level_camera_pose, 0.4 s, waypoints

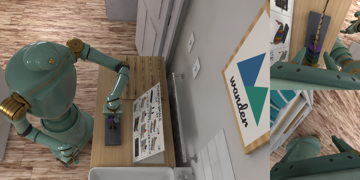R -349 1591 431, 0 100 0, -52 0 -86, 110. L -71 1264 598, -5 100 0, -100 -5 -6, 60. Base. Camera 2200, 4 85 53, 100 -5 0
R413898358500600500448500414110 L482816399495600500400495494060 B500500500

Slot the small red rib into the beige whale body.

L486810421495600499406495466058
